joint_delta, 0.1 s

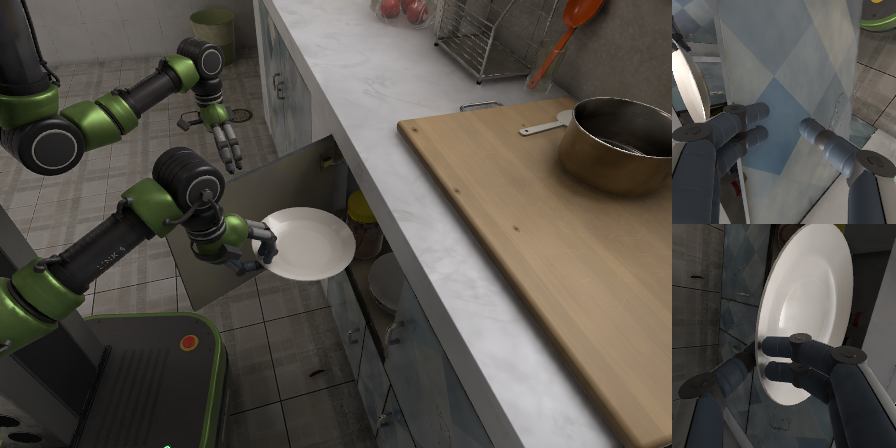R joints -42 -8 113 -2 -102 9, 412 45 340, 59 35 -73, 61 40 69, 0, tips 0 -23 149, 12 -8 133, -12 -9 132. L joints 48 -17 117 5 -103 -111, 308 327 323, 30 -64 -71, -31 63 -71, 26, tips 0 22 145, 12 -21 146, -12 -21 147. Torso joints 517. Camera 488 -463 924, 6 70 -71, 100 -5 3

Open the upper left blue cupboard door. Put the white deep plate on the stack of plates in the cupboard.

R500497500499506500500t500516496i500488489m500488489 L500499496500505500501t500500500i500500500m500500500 T475
